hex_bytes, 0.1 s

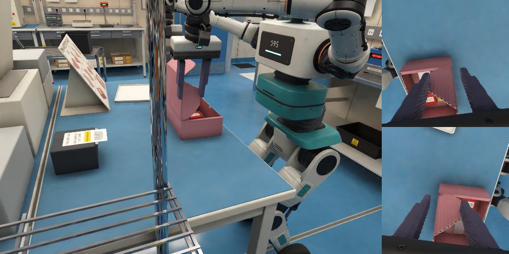R -87 250 1013, 7 98 -19, 95 0 30, 56. L 7 249 726, -6 98 20, -95 0 -32, 56. Base. Camera 431, 1 45 89, 100 -3 0

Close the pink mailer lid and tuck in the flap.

7A180A81281980A7E290A7A27F78128088108178FD800800800
